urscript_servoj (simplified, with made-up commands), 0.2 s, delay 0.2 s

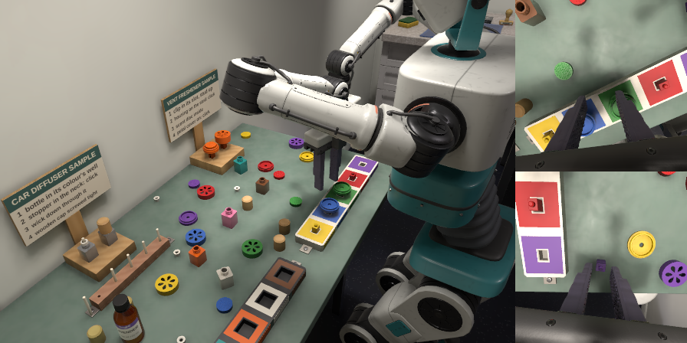R joints 111 30 -122 115 -81 64 -9, 387 -121 857, 0 0 -100, 100 -4 0, 30. L joints 110 26 -114 129 -84 68 -95, 302 81 873, 0 0 -100, -23 -97 0, 47. Torso joints 328. Base. Camera -109 881 1538, 51 -64 -58, -80 -60 -5
right: servoj([1.9447, 0.5239, -2.1251, 2.0143, -1.4121, 1.1199, -0.1653])
right: rq_move(196)
left: servoj([1.9198, 0.4543, -1.9820, 2.2484, -1.4684, 1.1784, -1.6619])
left: rq_move(161)
set_torso([0.328])
set_base([0.000, 0.000, 0.0000])

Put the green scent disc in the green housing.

right: servoj([1.9433, 0.5235, -2.1265, 2.0143, -1.4144, 1.1184, -0.1645])
left: servoj([1.8645, 0.6041, -2.0664, 2.1156, -1.5209, 1.1719, -1.9283])
set_torso([0.329])
set_base([0.000, 0.000, 0.0001])
